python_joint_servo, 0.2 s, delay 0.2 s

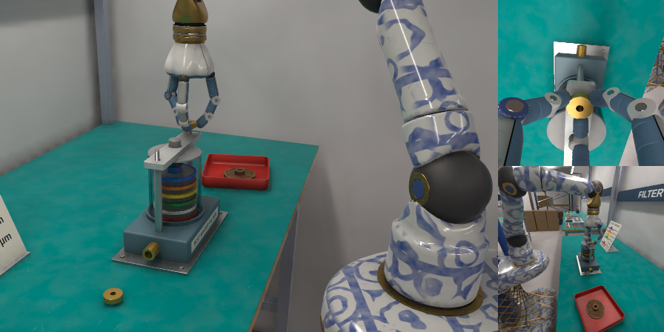R joints 76 33 65 84 -31 82 -149, 455 -262 209, 0 0 -100, -74 67 0, 25, tips 0 -22 146, 17 9 146, -17 10 146. Torso joints 421. Base. Camera 393 639 475, -6 -93 -36, -100 4 5
arm.servo_j([1.329, 0.583, 1.139, 1.460, -0.533, 1.437, -2.592])
arm.gripper.move(0.025)
arm.move_thumb(0.000, -0.022, 0.146)
arm.move_index(0.017, 0.009, 0.146)
arm.move_middle(-0.017, 0.010, 0.146)
torso.move(0.421)
base.move(0.000, 0.000, 0.000)

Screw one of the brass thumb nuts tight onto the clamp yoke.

arm.servo_j([1.282, 0.546, 1.037, 1.476, -0.474, 1.392, -2.245])
arm.gripper.move(0.009)
arm.move_thumb(0.000, -0.010, 0.140)
arm.move_index(0.004, 0.000, 0.139)
arm.move_middle(-0.006, 0.003, 0.140)
